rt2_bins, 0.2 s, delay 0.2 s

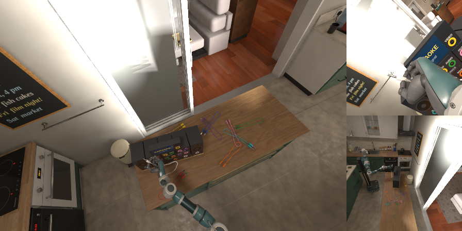R 641 -428 1230, 87 49 -1, 49 -87 -1, 3, tips 18 34 106, 18 57 108, 6 46 62, -10 43 56, -22 42 51. Base. Camera 232 -494 2213, 49 -23 -84, -61 -78 -14

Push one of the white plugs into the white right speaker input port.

0 123 125 123 126 132 128 255 128 128 128 128 128 128 128 128 128 128 128 128 128 128 128 128 128 128
